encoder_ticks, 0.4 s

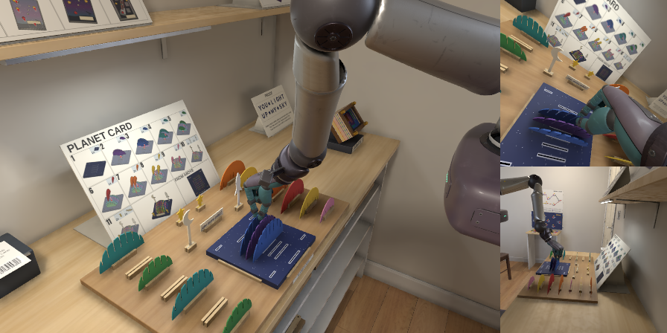R joints -39 75 -38 110 -22 -33 67, 528 32 105, -1 1 -100, 99 -14 -1, 0, tips 15 38 125, 17 52 126, 7 45 65, -10 42 57, -22 41 52. Torso joints 888. Base. Camera 151 656 632, 48 -74 -48, -84 -55 1
1601,2897,1619,3299,1799,1675,2812,0,15,38,125,17,52,126,7,45,65,-10,42,57,-22,41,52,888,0,0,2048

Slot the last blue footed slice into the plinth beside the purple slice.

1604,2866,1616,3310,1777,1688,2813,15,15,26,124,14,69,126,7,44,70,-10,41,60,-22,41,55,887,0,0,2048
